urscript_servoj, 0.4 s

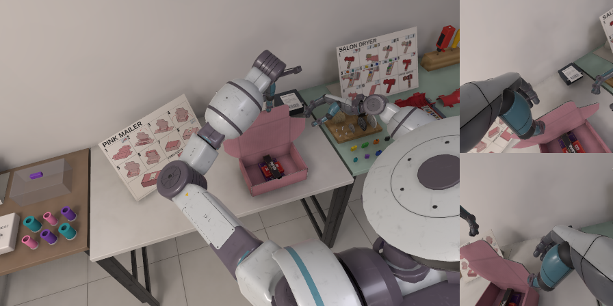R joints 48 48 -33 94 92 -41 32, 764 -194 1044, -1 87 -50, 100 1 0, 45, tips 21 26 154, 30 91 155, 5 91 154. L joints 91 25 -62 95 50 -97 57, 776 7 1191, -8 1 -100, -100 0 8, 44, tips 22 -26 153, 30 -90 154, 6 -91 155. Torso joints 534. Base. Camera -107 327 2029, 63 -11 -77, -29 -95 -11
servoj([0.8353, 0.8452, -0.5783, 1.6477, 1.6086, -0.7070, 0.5626]) # right
rq_move(159) # right
set_thumb([0.021, 0.026, 0.154]) # right
set_index([0.030, 0.091, 0.155]) # right
set_middle([0.005, 0.091, 0.154]) # right
servoj([1.5904, 0.4325, -1.0848, 1.6529, 0.8657, -1.6900, 0.9951]) # left
rq_move(160) # left
set_thumb([0.022, -0.026, 0.153]) # left
set_index([0.030, -0.090, 0.154]) # left
set_middle([0.006, -0.091, 0.155]) # left
set_torso([0.534])
set_base([0.000, 0.000, 0.0000])

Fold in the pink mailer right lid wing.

rq_move(160) # right
set_thumb([0.021, 0.025, 0.154]) # right
servoj([1.5469, 0.4379, -1.0993, 1.6724, 0.8318, -1.6652, 1.0122]) # left
rq_move(182) # left
set_thumb([0.022, -0.031, 0.153]) # left
set_index([0.030, -0.085, 0.154]) # left
set_middle([0.006, -0.084, 0.154]) # left
set_base([0.000, 0.000, 0.0001])
